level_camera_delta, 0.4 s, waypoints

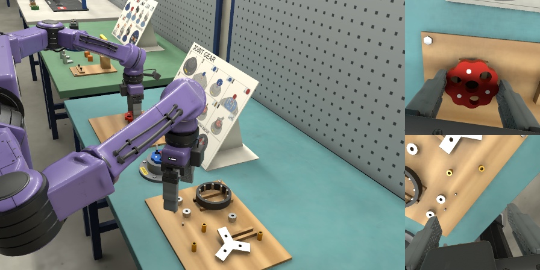R -22 499 655, 0 100 0, -28 0 -96, 94. L -211 606 1231, 0 100 0, 38 0 -93, 69. Base. Camera 1490, 3 48 88, 100 -6 0

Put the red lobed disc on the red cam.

R500500500 L508432481500483500490 B500500500
